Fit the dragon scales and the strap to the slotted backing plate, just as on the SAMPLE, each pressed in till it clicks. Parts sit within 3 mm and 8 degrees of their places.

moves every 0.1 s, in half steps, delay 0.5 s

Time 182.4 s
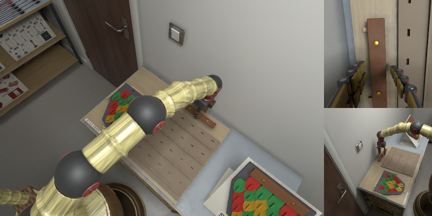C563 R559745368500600500434500425053e490622307

hold
hold
hold
hold
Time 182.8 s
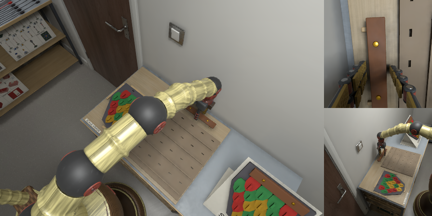C563 R559746368500600500434500425039e491624307

hold
R497486499
R494470500
R473452509
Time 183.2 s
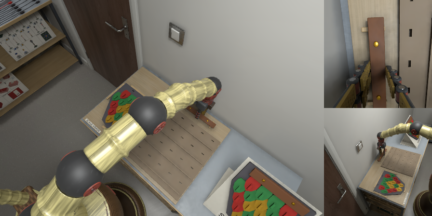C563 R559746368500600500434500425028e491623307

R447444517
R416456527
R398474535
R388492538
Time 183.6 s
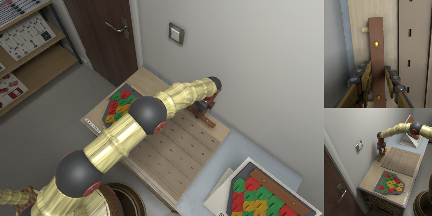C563 R559743368500600500434500425028e490622307

R391496539
R390498535
R390496535
R390494535
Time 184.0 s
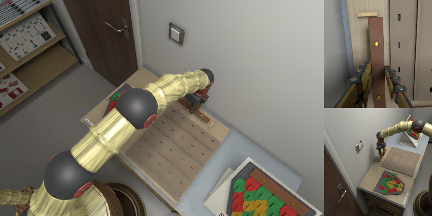C563 R541736375500600500434500425028e481611308

R392496537
R392496537
R392498537
R391498535
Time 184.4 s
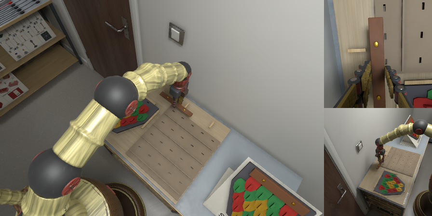C563 R521736382500600500434500425028e469605312

R393500534
R401506532
R414516528
R449524517
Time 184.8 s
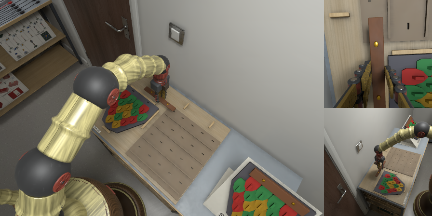C563 R498736391500600500434500425028e457602317

R479524507
R497514499
hold
hold
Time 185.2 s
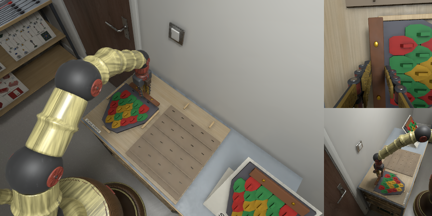C563 R477738398500600499434500425028e447603321

hold
hold
hold
hold
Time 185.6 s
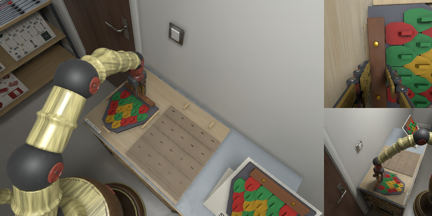C563 R474742400500600499434500425032e446605323

R503496497
hold
hold
hold
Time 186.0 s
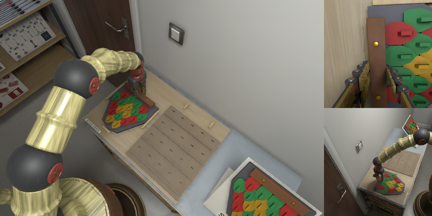C563 R474742400500600500434500425035e446605323

R498498494
R497500490
R499504490
R500506494
